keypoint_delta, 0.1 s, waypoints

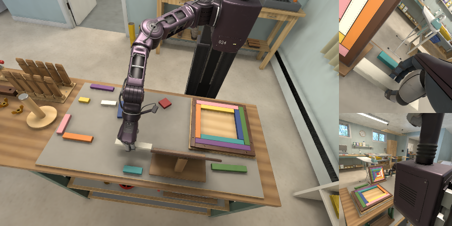R -89 597 276, 0 100 0, -17 0 -99, 19, tips 12 23 104, 20 53 106, 5 54 105, -8 34 49, -18 33 44. Base. Camera 665, 7 81 59, 100 -9 0

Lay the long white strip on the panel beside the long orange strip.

R499500500500500487505500514t502518494i499491497m500492497r500501499l500501499 B500500500
